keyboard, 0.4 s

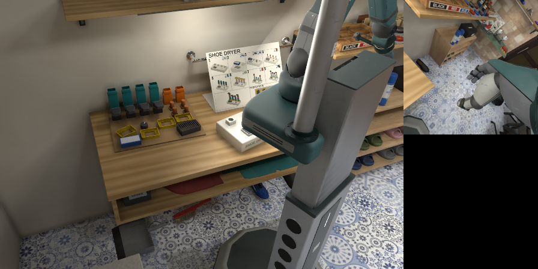R 688 606 1149, -9 99 -6, 84 10 53, 56, tips 15 11 124, 23 82 125, 6 83 125. Base. Camera 1751, 1 62 78, 100 -1 0

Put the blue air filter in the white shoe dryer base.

> f36 x1
